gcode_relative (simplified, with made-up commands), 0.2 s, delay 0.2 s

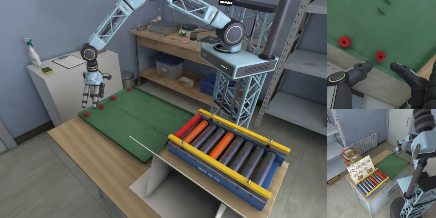R 867 -112 85, 3 4 -100, 51 86 5, 40, tips 0 -33 175, 30 122 160, 0 30 178, -30 123 158. Base. Camera 860 931 715, -30 -74 -60, -93 38 0

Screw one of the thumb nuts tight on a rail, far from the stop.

G91 G1 X-0.2 Y0.4 Z-16.4 A0.0 B0.0 C0.0 S39.9
